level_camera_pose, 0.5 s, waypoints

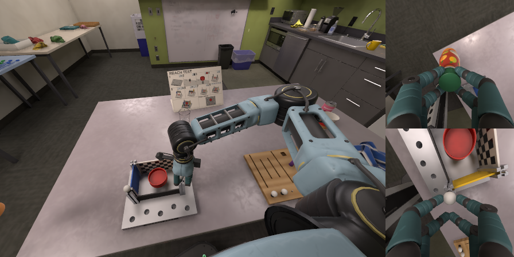R -27 489 237, 0 100 0, 17 0 99, 19, tips 19 -17 130, 19 18 131, -19 5 129, -19 -7 129. L -612 280 109, 0 100 0, 28 0 96, 16, tips 19 16 130, 19 -16 130, -19 -13 130, -19 12 130. Base. Camera 1426, 0 71 71, 100 0 0
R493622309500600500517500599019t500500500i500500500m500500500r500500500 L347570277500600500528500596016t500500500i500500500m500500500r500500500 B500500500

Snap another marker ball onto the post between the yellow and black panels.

R493625309500600501517499599004t500508498i500484494m500489494r500511494 L347569277500600500528500596000t499475487i507536476m508528483r508471483
